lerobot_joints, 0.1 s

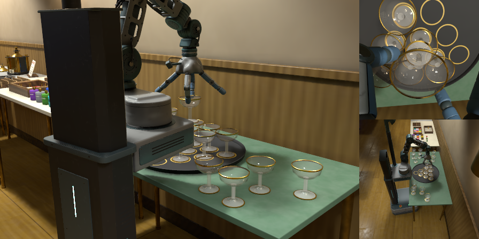R joints -77 82 13 117 0 51 -35, 433 130 930, 0 0 -100, 87 49 0, 84, tips 0 -52 157, 130 0 132, 0 51 158, -130 0 132. Torso joints 584. Base. Camera -729 -753 1227, 75 61 -26, 62 -78 -2
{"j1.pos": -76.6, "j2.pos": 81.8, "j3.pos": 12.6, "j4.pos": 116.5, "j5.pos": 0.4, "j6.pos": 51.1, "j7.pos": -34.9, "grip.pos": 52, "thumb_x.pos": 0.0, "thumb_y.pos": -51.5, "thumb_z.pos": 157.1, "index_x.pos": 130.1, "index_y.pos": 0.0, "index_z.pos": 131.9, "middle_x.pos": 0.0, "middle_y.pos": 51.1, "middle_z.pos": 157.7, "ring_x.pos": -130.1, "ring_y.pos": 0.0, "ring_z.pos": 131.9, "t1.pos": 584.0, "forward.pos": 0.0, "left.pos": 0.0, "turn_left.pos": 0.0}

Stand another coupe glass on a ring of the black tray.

{"j1.pos": -79.1, "j2.pos": 76.6, "j3.pos": 14.0, "j4.pos": 114.9, "j5.pos": -0.3, "j6.pos": 51.0, "j7.pos": -23.2, "grip.pos": 43, "thumb_x.pos": 0.0, "thumb_y.pos": -46.1, "thumb_z.pos": 156.3, "index_x.pos": 130.4, "index_y.pos": 0.0, "index_z.pos": 131.7, "middle_x.pos": 0.0, "middle_y.pos": 43.3, "middle_z.pos": 156.6, "ring_x.pos": -130.4, "ring_y.pos": 0.0, "ring_z.pos": 131.7, "t1.pos": 584.0, "forward.pos": 0.1, "left.pos": 0.0, "turn_left.pos": 0.0}
